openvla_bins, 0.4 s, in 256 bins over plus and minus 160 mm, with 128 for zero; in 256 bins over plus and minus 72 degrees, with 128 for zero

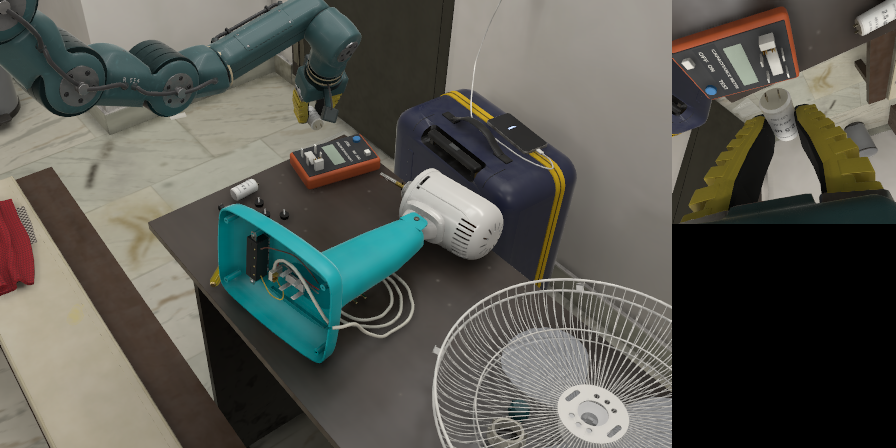R -46 -207 1505, -19 40 90, -90 29 -32, 19. Base. Camera 1764, 0 -74 -68

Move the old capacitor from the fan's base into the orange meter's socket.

128 148 146 128 128 128 23 128 128 128
